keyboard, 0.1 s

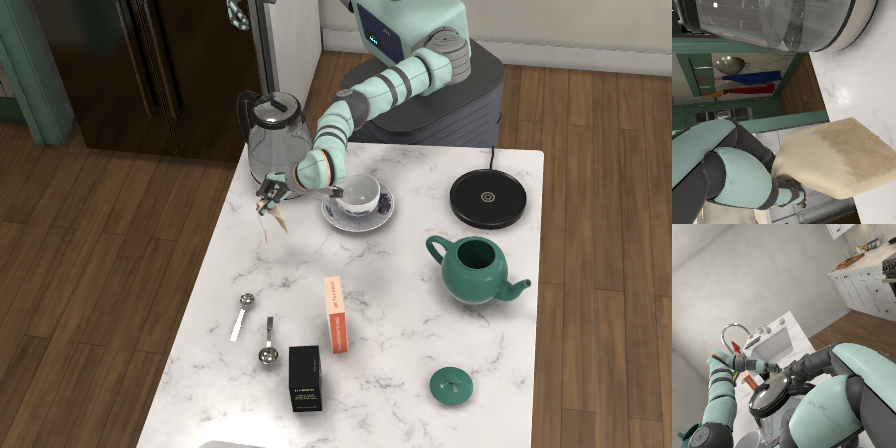R -244 1222 1728, 79 17 -59, -61 4 -79, 81, tips 13 -10 103, 18 89 104, 3 90 105. L -227 1387 1253, -56 74 -37, 54 -1 -84, 0, tips 12 -36 105, 13 -47 106, 5 -38 53. Camera 1540, -4 75 65, 100 5 0

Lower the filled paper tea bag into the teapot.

-
